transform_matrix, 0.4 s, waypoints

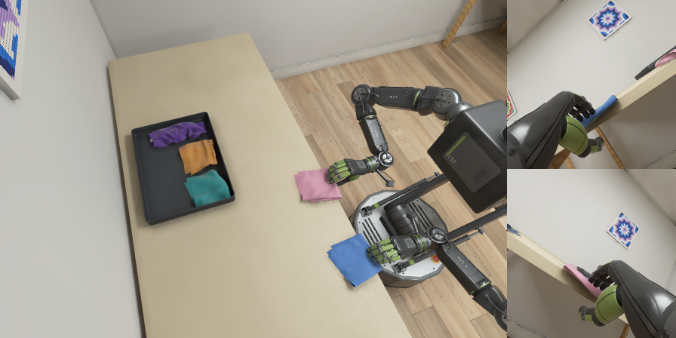R 452 -172 771, 82 0 -57, 57 -2 82, 47, tips 15 16 125, 21 78 125, 4 78 126, -12 78 122, -27 80 109. L 454 122 767, 83 -6 -56, -56 4 -83, 46, tips 15 -16 124, 21 -78 125, 4 -78 125, -13 -77 122, -27 -79 109. Base. Camera 959 274 1835, -18 -49 -85, -94 34 0
right matrix: 0.012 0.567 0.824 0.452 1.000 -0.016 -0.004 -0.172 0.011 0.823 -0.567 0.771; gripper: 0.047; thumb: 0.015 0.016 0.125; index: 0.021 0.078 0.125; middle: 0.004 0.078 0.126; ring: -0.012 0.078 0.122; little: -0.027 0.080 0.109
left matrix: -0.075 -0.558 0.827 0.454 -0.997 0.044 -0.060 0.122 -0.003 -0.829 -0.560 0.767; gripper: 0.046; thumb: 0.015 -0.016 0.124; index: 0.021 -0.078 0.125; middle: 0.004 -0.078 0.125; ring: -0.013 -0.077 0.122; little: -0.027 -0.079 0.109
base: 0.000 0.000 0.000

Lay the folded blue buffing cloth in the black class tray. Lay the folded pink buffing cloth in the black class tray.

right matrix: 0.012 0.576 0.818 0.454 1.000 -0.016 -0.004 -0.173 0.011 0.818 -0.576 0.771; gripper: 0.045; thumb: 0.015 0.018 0.125; middle: 0.004 0.077 0.126; ring: -0.012 0.072 0.122; little: -0.027 0.074 0.109
left matrix: -0.076 -0.562 0.824 0.456 -0.997 0.048 -0.059 0.122 -0.006 -0.826 -0.564 0.770; gripper: 0.045; thumb: 0.015 -0.017 0.124; index: 0.021 -0.077 0.125; ring: -0.013 -0.078 0.122
